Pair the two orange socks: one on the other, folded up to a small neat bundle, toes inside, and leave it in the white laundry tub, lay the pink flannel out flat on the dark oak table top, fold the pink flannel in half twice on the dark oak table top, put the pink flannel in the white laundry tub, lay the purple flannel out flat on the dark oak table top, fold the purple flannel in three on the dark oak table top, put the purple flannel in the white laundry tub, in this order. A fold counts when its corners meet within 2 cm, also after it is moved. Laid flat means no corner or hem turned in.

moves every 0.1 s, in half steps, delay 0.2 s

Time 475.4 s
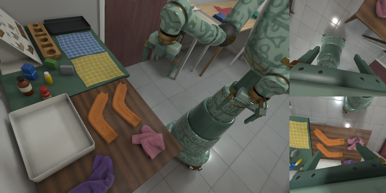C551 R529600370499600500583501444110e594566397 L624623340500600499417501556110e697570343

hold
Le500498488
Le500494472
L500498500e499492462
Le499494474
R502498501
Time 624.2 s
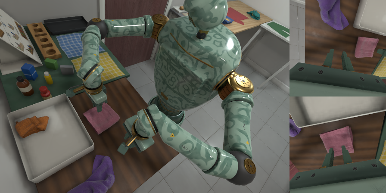C551 R477649344505600495435507576026e464599418 L510643301487599509444485582026e586602279

R522486502507502504500 L479492453501510498500
R511492502 L488496477
L497498493498502499500
hold
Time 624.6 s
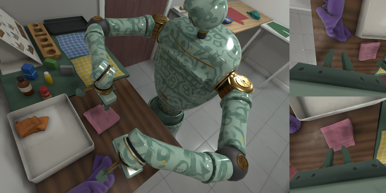C551 R483645344500600500437500578026e465595415 L504641287490599512452485587026e581601281

hold
R502506497497500505530
R506514494496498511500
R508526491492494521500
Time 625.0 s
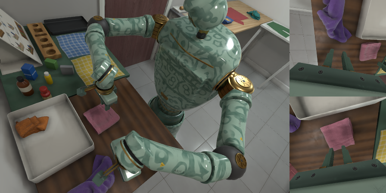C551 R483645344500600500437500578030e465596415 L504641287491599512453485587026e581601281

R509536485489492531500
R511540481486492536500e509520482
R511542481486492536500
R510544483488492535500e515506471
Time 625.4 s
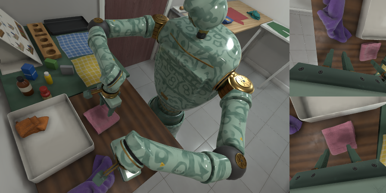C551 R485652341482598493435494576056e466598412 L504641287491599511453486587026e581601281

R509544485489492533500e517494468
R509546489490494524500e515496471
R505548496494498515500e513502478
R500550500e509506485
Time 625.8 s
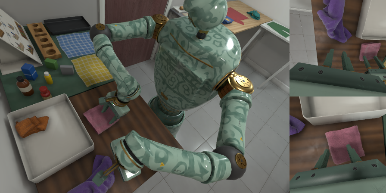C551 R487661337460590483434484573056e470599406 L504641287491599511453486587026e580601281

R502546501e509508489
R502536501e505506491
R502522501e504502493
R501512503
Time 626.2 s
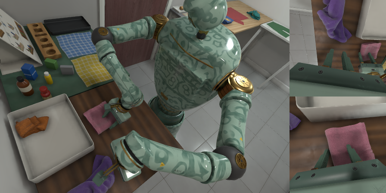C551 R488672337456588481434483573056e472600403 L504641287491599511453486587026e580601281

hold
hold
R501512503503500499460
R501512503504500500460
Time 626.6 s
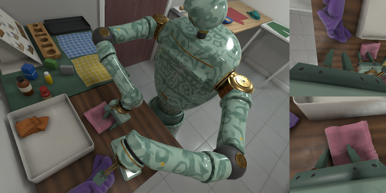C551 R488673337456588480434484573055e472600403 L504641287491599511453486587026e580601281

R498508503503500502490
R502512501501500498490
R499510502501500498490
R498510503501500498490
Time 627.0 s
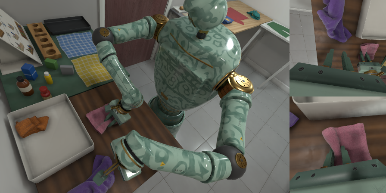C551 R488673337455587481434482573028e472600402 L504641287491599511453486587026e581601281

R502512501499500497492
R502512501499500497492
R502512501499500497492
hold
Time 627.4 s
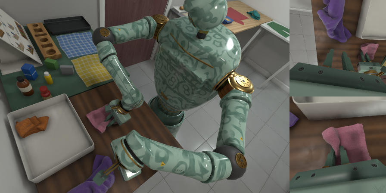C551 R488673337455587481434482573016e472599402 L504641287491599511453486587026e580601281

R502512501500498496493
R502512501500498496493
R502512501499500497493
hold
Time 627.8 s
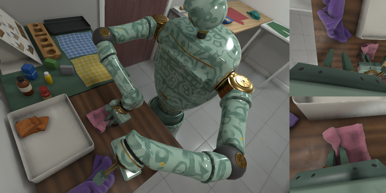C551 R487673337455587481434482573014e472599402 L504641287491599511453486587026e580601281

hold
hold
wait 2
R499500502499498495500e495492509
R497484505493498491500e489476519
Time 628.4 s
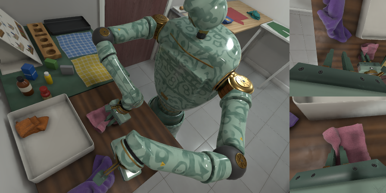C551 R487673337455587481434482573014e472599402 L504641287491599511453486587026e580601281

R492458509490498489500e476468540 L500500500
R487430513488498488500e470462554
R477410519490498489500
R468402523492500493500
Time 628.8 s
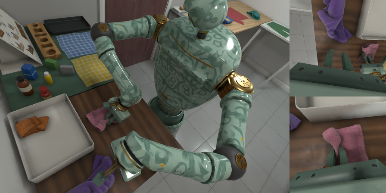C551 R486666338460588475432490573013e468593410 L504641286491599512453486587026e581601281

R457402521496504495500
R445406518496508495500
R430414512495512497500
R421426504495514497500
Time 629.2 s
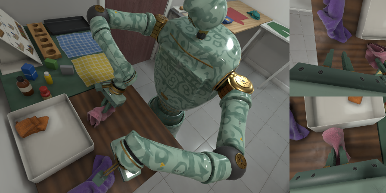C551 R478646343464589471432497574012e463582423 L504641287491599511453486587026e581601281

R412450487497510498500
R405472471497506498500
R398488460
R396498456
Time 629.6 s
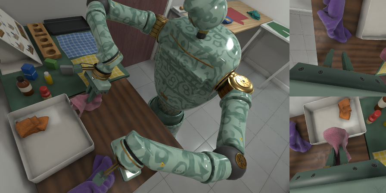C551 R460632342464589471438501579012e462579428 L504641287491599511453486587026e581601281

R405510457501500503500
R417520460503502507500
R440534464508502510500
R462546470510502511500
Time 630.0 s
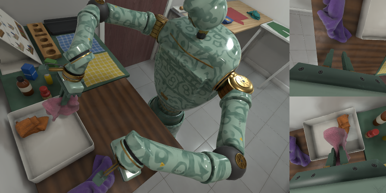C551 R439632333464589472439500579012e464583419 L504641287491599511453486587026e581601281

R486554473508504510500
R504556474507504509500
R520552470510502511500
R530548462513502513500
